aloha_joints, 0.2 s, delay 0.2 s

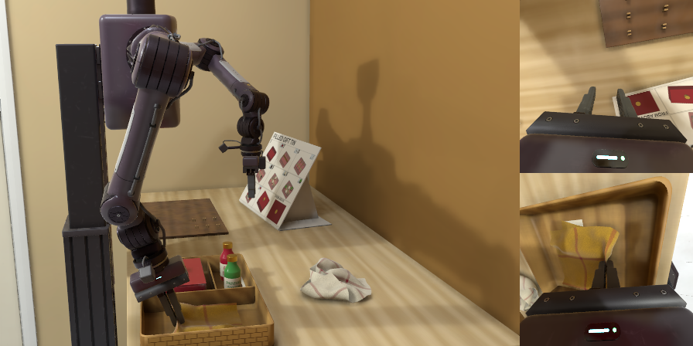R joints 40 90 -148 113 40 -19 -13, 83 -413 31, 33 -1 -94, -94 3 -33, 3. L joints 91 51 -123 115 -59 -12 136, 374 218 136, 0 0 -100, 25 97 0, 39. Torso joints 850. Base. Camera 5 -1583 573, 21 96 -20, 98 -22 -1
[1.593, 0.886, -2.154, 2.003, -1.036, -0.218, 2.370, 0.35, 0.700, 1.567, -2.582, 1.969, 0.699, -0.331, -0.222, 0.02, 0.850, 0.000, 0.000, 0.000]

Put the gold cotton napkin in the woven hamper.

[1.593, 0.886, -2.154, 2.003, -1.036, -0.217, 2.370, 0.35, 0.666, 1.549, -2.582, 1.961, 0.737, -0.333, -0.223, 0.03, 0.850, 0.000, 0.000, 0.000]
